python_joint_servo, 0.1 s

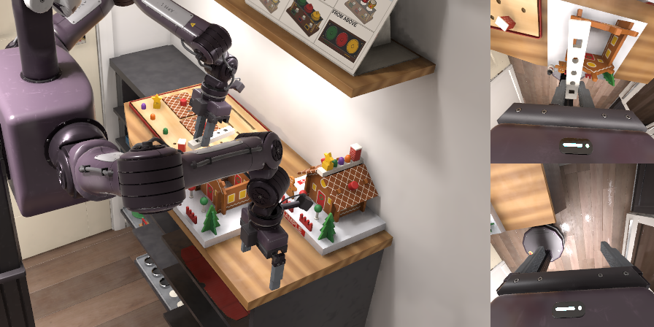R joints -1 121 -4 122 -68 22 126, 363 -400 192, 0 0 -100, 0 -100 0, 110. L joints 119 17 -118 93 -71 42 -7, 447 56 197, -25 -4 -97, 18 -98 0, 23. Torso joints 771. Base. Camera -181 -1216 1169, 42 69 -59, 88 -48 6
right.servo_j([-0.024, 2.104, -0.072, 2.137, -1.187, 0.392, 2.201])
right.gripper.move(0.110)
left.servo_j([2.085, 0.291, -2.063, 1.625, -1.245, 0.725, -0.116])
left.gripper.move(0.023)
torso.move(0.771)
base.move(0.000, 0.000, 0.000)

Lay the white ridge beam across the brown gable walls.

right.servo_j([-0.028, 2.104, -0.070, 2.137, -1.185, 0.391, 2.203])
left.servo_j([2.107, 0.164, -2.104, 1.532, -1.209, 0.796, -0.185])
left.gripper.move(0.000)
